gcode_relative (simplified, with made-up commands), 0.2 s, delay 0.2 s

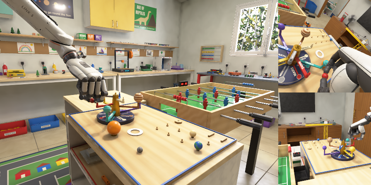R 526 9 899, 0 0 -100, 52 -86 1, 7, tips 24 46 154, 25 85 156, 9 64 90, -14 60 80, -31 59 73. Base. Camera 292 -677 1101, 56 80 -21, 82 -57 2

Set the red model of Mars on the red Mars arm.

G91 G1 X9.2 Y9.5 Z-0.6 A0.0 B-0.1 C1.5 S0.0
M100 (thumb) 0.0 1.0 0.0
M100 (index) 0.9 -0.9 0.1
M100 (middle) 0.0 -1.1 1.1
M100 (ring) 0.1 -1.5 1.3
